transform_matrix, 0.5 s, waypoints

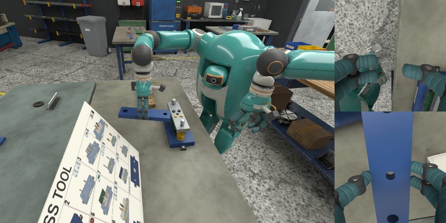R 545 -1 140, -1 -1 -100, 62 79 -1, 49, tips 0 -33 145, 12 33 147, -12 33 146. L 348 330 176, 0 0 -100, 89 -45 0, 30, tips 0 24 130, 12 -23 131, -12 -23 131. Base. Camera 834 517 553, -51 -65 -57, -80 60 3
right matrix: -0.786 0.618 -0.006 0.545 0.618 0.786 -0.006 -0.001 0.001 -0.008 -1.000 0.140; gripper: 0.049; thumb: 0.000 -0.033 0.145; index: 0.012 0.033 0.147; middle: -0.012 0.033 0.146
left matrix: 0.447 0.895 -0.004 0.348 0.895 -0.447 -0.005 0.330 -0.006 -0.001 -1.000 0.176; gripper: 0.030; thumb: 0.000 0.024 0.130; index: 0.012 -0.023 0.131; middle: -0.012 -0.023 0.131
base: 0.000 0.000 0.000

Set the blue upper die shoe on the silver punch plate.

right matrix: -0.268 0.963 -0.005 0.522 0.963 0.268 -0.006 0.031 -0.005 -0.006 -1.000 0.168; gripper: 0.034; thumb: 0.000 0.003 0.130; index: 0.012 0.004 0.138; middle: -0.012 0.004 0.137
left matrix: 0.447 0.895 -0.003 0.348 0.895 -0.447 -0.005 0.330 -0.006 -0.001 -1.000 0.176; middle: -0.012 -0.024 0.131
